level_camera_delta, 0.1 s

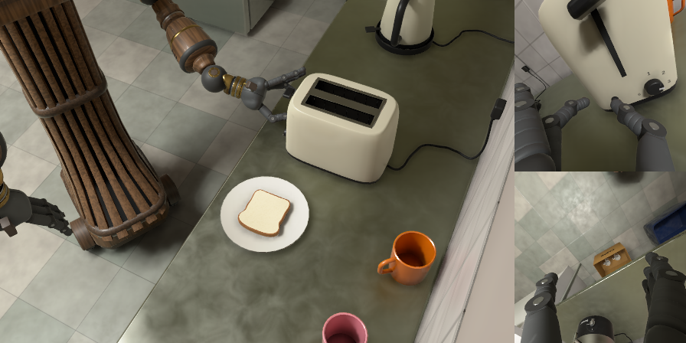R -495 895 512, 0 100 0, 85 0 53, 126, tips 0 -75 145, 23 74 147, 0 74 147, -23 74 147. L 42 1093 1024, 93 18 -33, -37 57 -74, 31, tips 0 25 145, 23 -100 131, 0 -24 147, -23 -100 131. Camera 1150, -4 80 59, 100 5 0

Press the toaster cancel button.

R500500500 L481502491503503498501t500500501i500497497m500500500r500497497
